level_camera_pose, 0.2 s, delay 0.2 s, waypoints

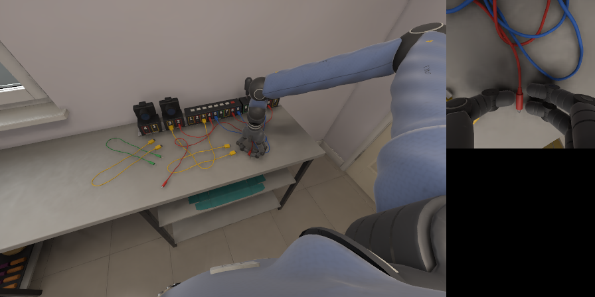R 141 707 583, 0 100 -4, 90 -2 -44, 15, tips 0 -20 159, 15 18 160, -15 18 161. Base. Head -19 49. Camera 711, 0 76 66, 100 0 0
R535677396500600496590498456015t500500500i500500500m500500500 B500500500 E500500

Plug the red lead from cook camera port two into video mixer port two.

R536677397497600492590499456014t500503500i500498500m500497500
